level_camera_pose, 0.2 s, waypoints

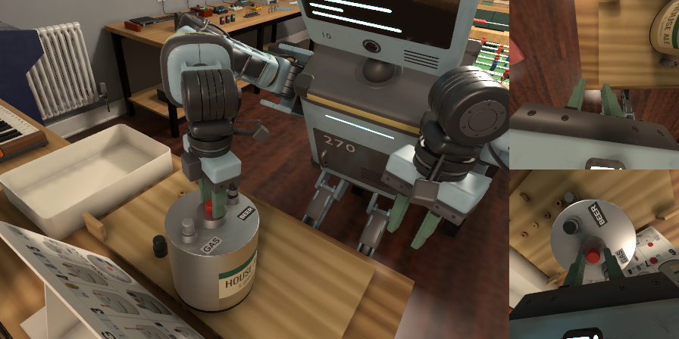R -55 402 423, 0 100 0, 56 0 -83, 35. L 249 356 330, 0 100 0, -63 0 77, 30. Base. Camera 1432, 3 61 80, 100 -5 0
R486600356500600500556500417035 L562589333500600500437500577030 B500500500

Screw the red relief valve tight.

R486600356499600500586501449035 L562589332
